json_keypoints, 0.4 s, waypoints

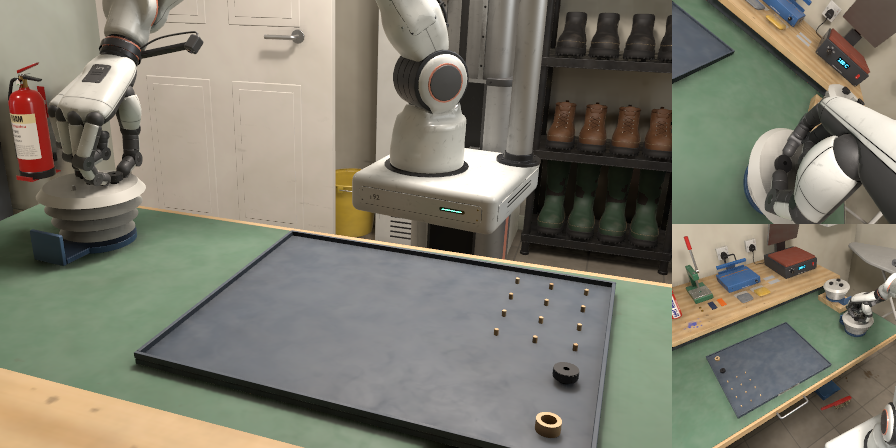R 619 -297 922, 1 0 -100, 99 16 1, 13, tips 26 42 154, 25 89 157, 9 63 98, -14 59 89, -30 58 80. Base. Camera 1359 528 1263, -81 -46 -36, -50 87 0
{"arm": {"points": [617.8, -297.6, 1042.4, 603.4, -300.0, 922.2, 635.6, -294.7, 922.6], "thumb": [25.8, 42.2, 154.3], "index": [24.7, 89.0, 156.8], "middle": [8.8, 63.3, 98.3], "ring": [-13.8, 59.0, 88.5], "little": [-30.3, 58.2, 79.9]}, "base": [0.0, 0.0, 0.000]}

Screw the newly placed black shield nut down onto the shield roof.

{"arm": {"points": [617.8, -297.5, 1042.5, 605.9, -299.5, 922.3, 633.2, -295.1, 922.7], "thumb": [7.5, 46.2, 154.5], "index": [42.0, 84.2, 157.0], "middle": [8.8, 63.3, 97.9], "ring": [-13.8, 59.0, 87.8], "little": [-29.9, 58.3, 79.9]}, "base": [-0.5, -0.2, 0.000]}
